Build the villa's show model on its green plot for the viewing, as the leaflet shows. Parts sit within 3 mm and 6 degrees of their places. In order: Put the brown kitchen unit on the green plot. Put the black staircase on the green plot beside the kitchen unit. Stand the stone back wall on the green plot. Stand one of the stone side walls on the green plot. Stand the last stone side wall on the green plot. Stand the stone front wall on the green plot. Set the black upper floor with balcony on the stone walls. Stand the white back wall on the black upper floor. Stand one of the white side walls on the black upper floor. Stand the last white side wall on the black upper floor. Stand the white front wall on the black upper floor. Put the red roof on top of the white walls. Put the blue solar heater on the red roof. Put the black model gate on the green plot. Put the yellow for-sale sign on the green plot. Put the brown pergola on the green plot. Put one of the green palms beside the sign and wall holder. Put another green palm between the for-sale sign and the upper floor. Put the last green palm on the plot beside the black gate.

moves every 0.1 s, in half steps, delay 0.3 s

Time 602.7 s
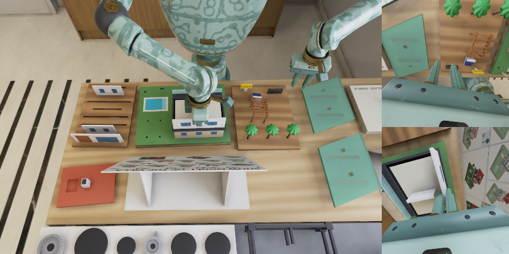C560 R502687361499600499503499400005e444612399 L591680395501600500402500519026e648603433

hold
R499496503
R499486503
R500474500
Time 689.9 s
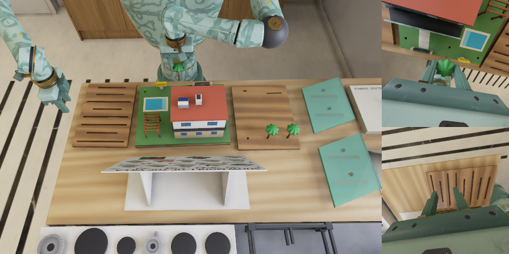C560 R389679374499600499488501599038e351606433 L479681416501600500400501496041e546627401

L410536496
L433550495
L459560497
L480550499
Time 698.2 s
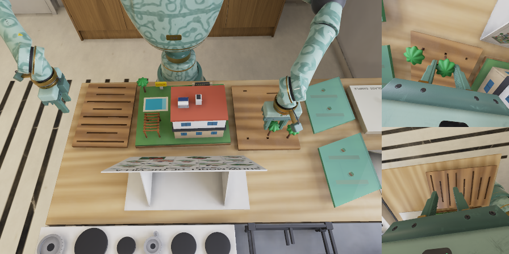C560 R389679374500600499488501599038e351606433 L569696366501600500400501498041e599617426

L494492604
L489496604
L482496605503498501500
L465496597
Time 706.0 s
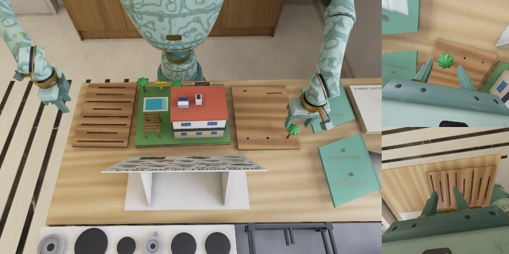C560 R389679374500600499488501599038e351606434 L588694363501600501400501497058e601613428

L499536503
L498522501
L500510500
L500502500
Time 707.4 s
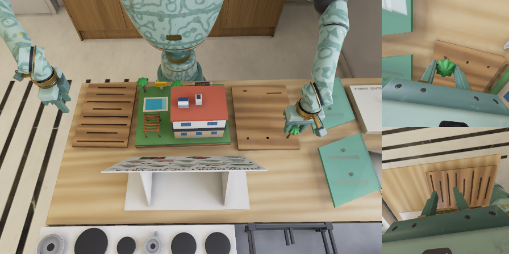C560 R389679374500600499488501599038e351606434 L588703363501600501400501498041e599618426

L474458523
L452462540
L433470558
L424478566
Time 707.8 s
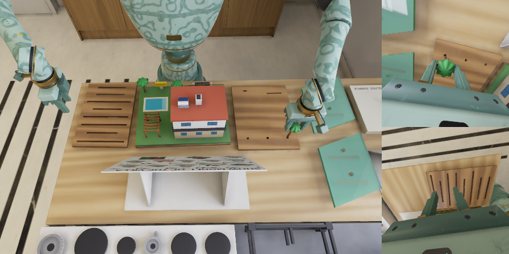C560 R389679374500600499488501599038e351606433 L587698363501600501400501498041e601615428

L421484569
L418488568503498501500
L418490568
L418490571
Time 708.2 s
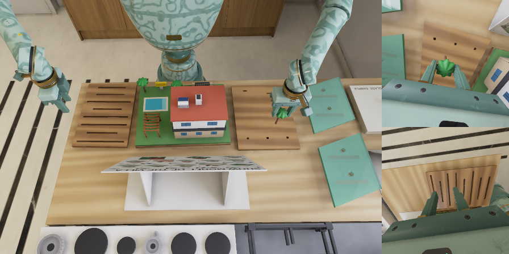C560 R389679374500600499488501599038e351606434 L571691376501600500400501498041e606611435

L418490571
L419492570e486502480
L420494567
L418500568
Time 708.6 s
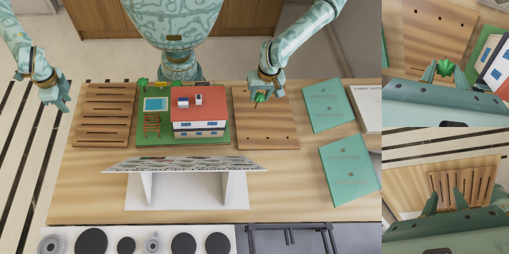C560 R389679374500600499488501599038e351606433 L553688391501600501400501497041e606612434

L421510569
L433524558501498502500
L450536544
L471536525
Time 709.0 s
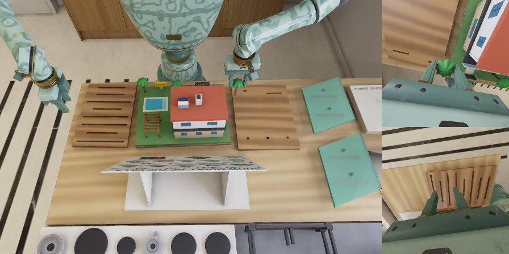C560 R389679374500600499488501599038e351606433 L535688406501600501400501497041e599615426

L488528511
L498516504
hold
hold
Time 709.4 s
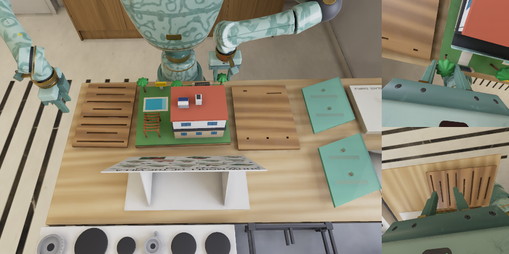C560 R389679374500600499488501599038e351606433 L526695414501600501400501496041e594622423

hold
L500502500
L500506500
L500508500
L500510500
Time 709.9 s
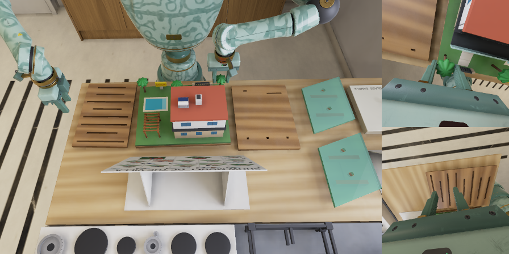C560 R389679374500600499488501599038e351606433 L526696414501600501400501496041e594623423

L498510501
L500508500
L500508500
L501510502
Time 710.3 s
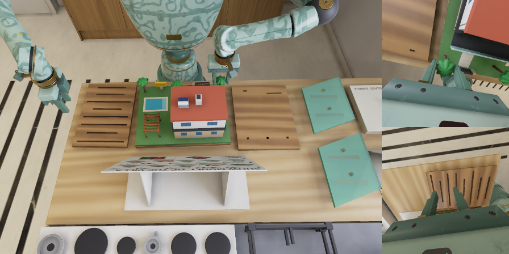C560 R389679374500600499488501599038e351606433 L526699414501600501400501496041e594624423

L501508502
hold
hold
hold
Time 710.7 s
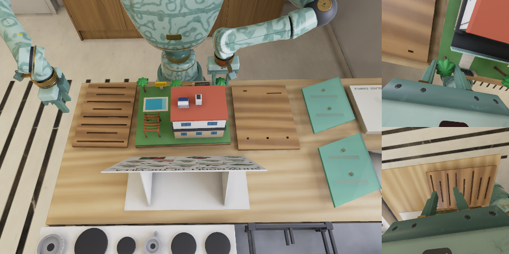C560 R389679374500600499488501599038e351606433 L526701414501600501400501496041e594625423

hold
hold
hold
hold
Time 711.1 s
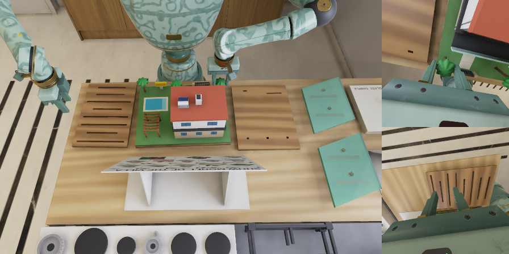C560 R389679374500600499488501599038e351606433 L526701414501600501400501496041e594625423

hold
hold
hold
hold
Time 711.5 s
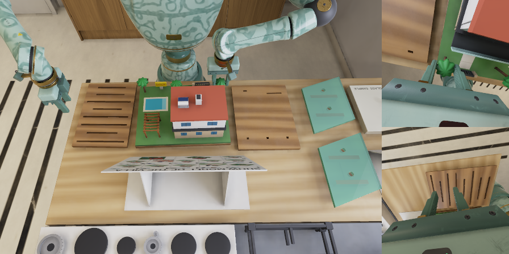C560 R389679374500600499488501599038e351606433 L526701414501600501400501496041e594625423

hold
L500500500500500500517
hold
hold
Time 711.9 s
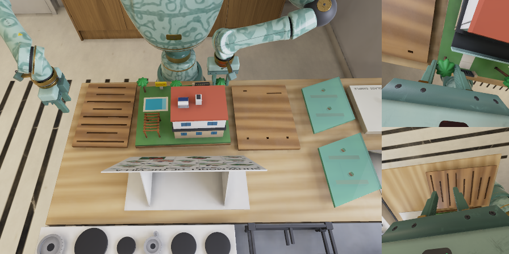C560 R389679374500600499488501599038e351606433 L526701414501600501400501496041e594625423

hold
L500498500
L500490500
L501478502
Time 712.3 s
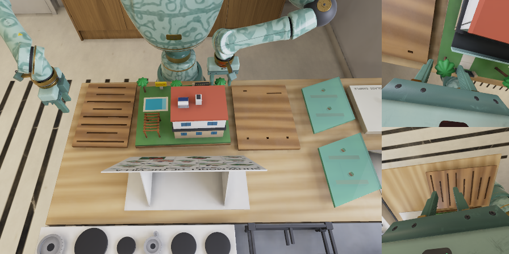C560 R389679374500600499488501599038e351606433 L526701414501600501400501496058e594625423

L501458502
L500438500
L501422494
L500414486e505446489
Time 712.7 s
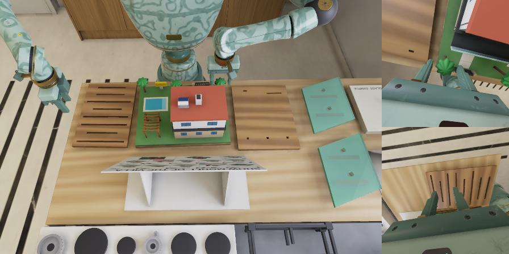C560 R389679374500600499488501599038e351606433 L526697414501600501400501496058e594622423

L499422474
L500438464500500500510
L500464464
L501488470
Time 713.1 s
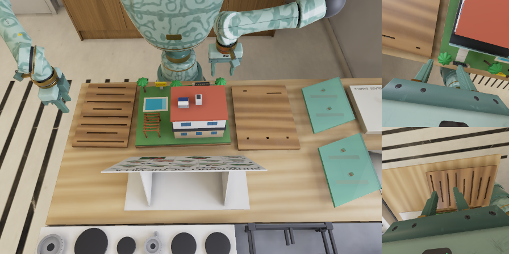C560 R389679374500600499488501599038e351606433 L526682413500600501400500496058e596615422

L500506483
L500516493
L502512499
L501504502
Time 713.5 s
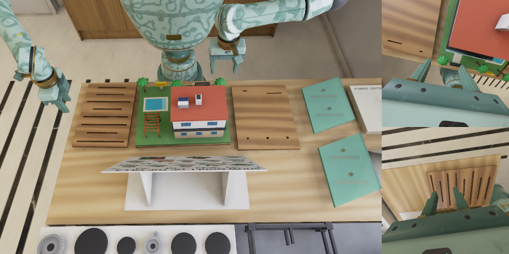C560 R389679374500600499488501599038e351606433 L526674405500600501400500496068e595609420

hold
hold
hold
hold
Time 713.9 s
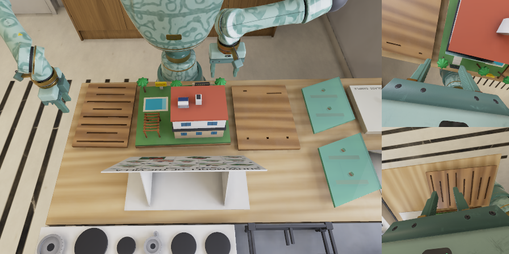C560 R389679374500600499488501599038e351606433 L526676404500600501400501495068e595610420

hold
hold
hold
hold
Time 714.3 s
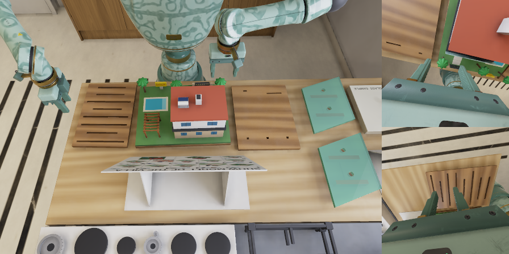C560 R389679374500600499488501599038e351606433 L526676404500600501400500496068e595610420

hold
hold
hold
hold
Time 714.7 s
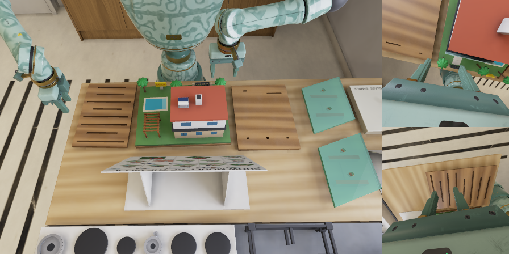C560 R389679374500600499488501599038e351606433 L526676404500600501400500496068e595610420

done
